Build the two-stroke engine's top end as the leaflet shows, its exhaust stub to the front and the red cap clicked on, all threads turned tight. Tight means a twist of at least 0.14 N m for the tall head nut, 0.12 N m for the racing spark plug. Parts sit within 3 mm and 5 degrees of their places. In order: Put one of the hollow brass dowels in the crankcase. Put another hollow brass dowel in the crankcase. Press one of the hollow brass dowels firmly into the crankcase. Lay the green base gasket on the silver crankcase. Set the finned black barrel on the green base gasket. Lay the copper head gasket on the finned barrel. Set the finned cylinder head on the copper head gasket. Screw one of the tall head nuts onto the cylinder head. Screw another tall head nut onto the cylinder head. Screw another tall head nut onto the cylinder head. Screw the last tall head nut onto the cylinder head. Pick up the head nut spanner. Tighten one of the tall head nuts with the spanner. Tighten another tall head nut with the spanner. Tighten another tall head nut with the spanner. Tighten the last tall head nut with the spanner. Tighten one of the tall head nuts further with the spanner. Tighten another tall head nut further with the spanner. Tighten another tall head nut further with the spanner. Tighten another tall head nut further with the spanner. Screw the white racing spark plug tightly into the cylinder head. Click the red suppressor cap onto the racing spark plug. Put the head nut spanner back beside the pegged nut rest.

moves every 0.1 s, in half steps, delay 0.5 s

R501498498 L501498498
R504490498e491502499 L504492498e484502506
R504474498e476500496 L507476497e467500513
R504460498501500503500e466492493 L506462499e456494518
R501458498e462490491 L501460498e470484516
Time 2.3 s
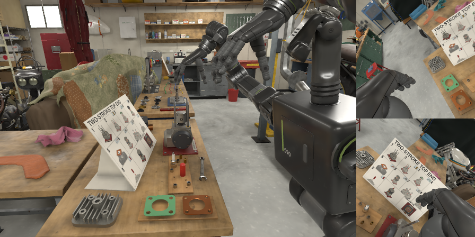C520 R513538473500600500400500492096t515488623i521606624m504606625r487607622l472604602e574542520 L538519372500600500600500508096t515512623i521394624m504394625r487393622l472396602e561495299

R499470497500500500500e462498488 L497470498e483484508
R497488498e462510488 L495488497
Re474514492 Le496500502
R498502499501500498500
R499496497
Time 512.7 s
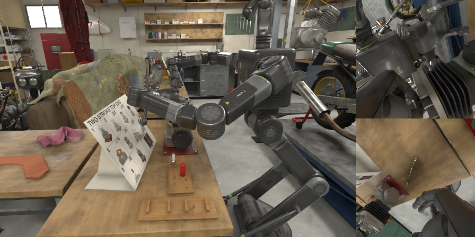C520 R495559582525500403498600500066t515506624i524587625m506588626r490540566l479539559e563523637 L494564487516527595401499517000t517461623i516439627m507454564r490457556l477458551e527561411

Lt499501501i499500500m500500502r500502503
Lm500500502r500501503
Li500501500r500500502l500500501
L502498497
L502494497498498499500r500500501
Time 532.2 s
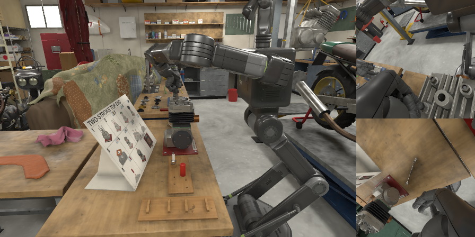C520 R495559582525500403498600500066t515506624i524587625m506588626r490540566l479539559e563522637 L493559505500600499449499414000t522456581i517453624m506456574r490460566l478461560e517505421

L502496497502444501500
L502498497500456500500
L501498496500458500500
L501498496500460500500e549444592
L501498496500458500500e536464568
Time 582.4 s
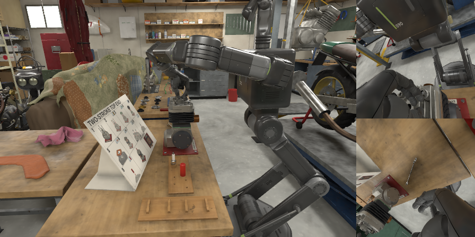C520 R495560582525500403498600500066t515506624i524587625m506588626r490540566l479539559e563523637 L503557488500600499418499443010t515465624i525440626m507440625r490458564l479461559e520508414

L501500498500498500500
hold
hold
hold
hold
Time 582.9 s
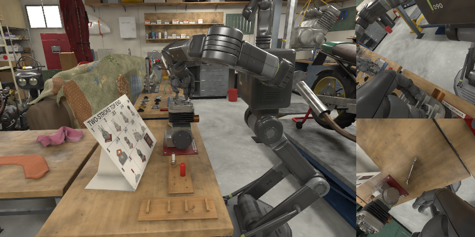C520 R496560582525500403498600500066t515506624i524587625m506588626r490540566l479539559e563523637 L510556488500600500457500410014t515467624i524439626m507438625r490460565l479461560e531503399

L502498497
L503498495
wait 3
L501502498t500498500i500503500m500502500
L501504498t500495500i500506500m500504500
L503506499i500506500m500504500
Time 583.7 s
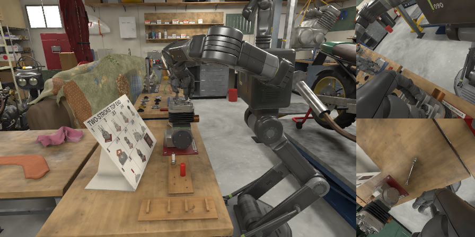C520 R495560582525500403498600500066t515506624i524587625m506588626r490540566l479539559e563523637 L510557488500600500457500410014t515467624i524439626m507438625r490460566l479461560e531503399

L503504499t500495500i500506500m500505500
L504504498t500496500i500506499m500505500
L504504498t500496500m500505500
L504506498t500496500m500505500
L503506499t501486495i498507498m499506497r500500499l500500499
Lt504467482i495516493m498515491r500500497l500500497
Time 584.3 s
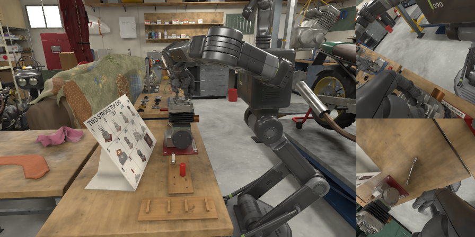C520 R495560582525500403498600500066t515506624i524587625m506588626r490540566l479539559e563523637 L510557488500600500457500410006t515464624i524444626m507442625r490460566l479461560e531504399

Lt506461475i494520490m498518488l501500497
Lt505470483i495516492m499514492r500500497l501499497
Lt503480490i498512495m499509495r500500497l501499497
Lt502489495i499507497m500504498
L501502496t500499499i499501500m501500500r500500497l500500498
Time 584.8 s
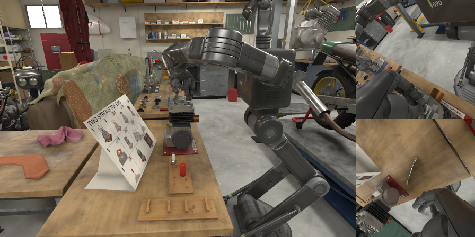C520 R495560582525500403498600500066t515506624i524587625m506588626r490540566l479539559e563523637 L511559489500600500457500410000t515458624i524450625m507449625r490460565l479461559e531504399

L501510496t499505501i499497501m501497501r500499497l500500498
L501518496m500498501l500500498
L501522498r500498499l500499499
L499526497t501493497i498503498m499503499r500499501l500500501
L499534497t504472484i495514493m499513493r500500502
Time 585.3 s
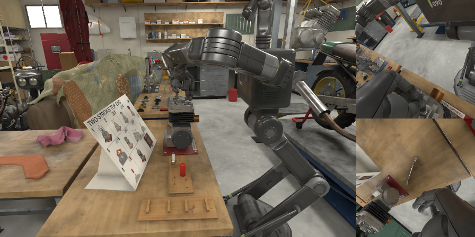C520 R495560582525500403498600500066t515506624i524587625m506588626r490540566l479539559e563523637 L511559489500600500457500410000t515451621i526453624m505451624r490460560l479460555e530505399

L499540497498526499500t508457467i492523485m498521485r500500501
L501540498498574499500t510456464i493525483m497522484r499499499l500499499e454530549
L498542499497616498500i493527482r499499498e433534583
L494500501501484498500t510457465i493524484m497523484r500499498l500499498e508496491
L496500499500490500500t509458466m497523485r500499498e507498490
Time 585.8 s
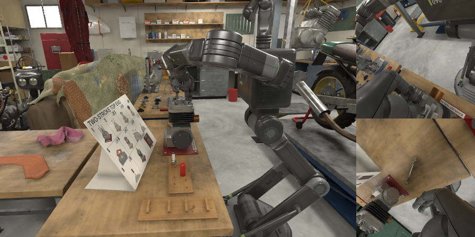C520 R496560582525500403498600500066t515506624i524587625m506588626r490540566l479539559e563523637 L511560489499600501457501410000t515454621i524452625m505450623r490458558l478459553e530506399

Li492524485
Li492523485
hold
L500502500i492523485
L500510500l500500499
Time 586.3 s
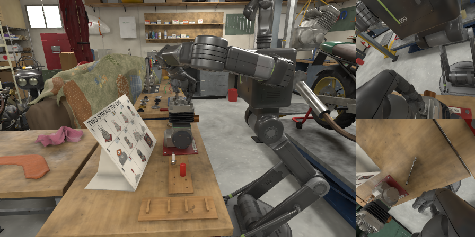C520 R496560582525500403498600499066t515506624i524587625m506588626r490540566l479539559e563523637 L510561489499600499426499433000t515449620i523454624m506451622r490458557l478459552e524508407

L501518503501498498500
L501526503499498497500
L501532503t509459465m498523485
L501534503
hold
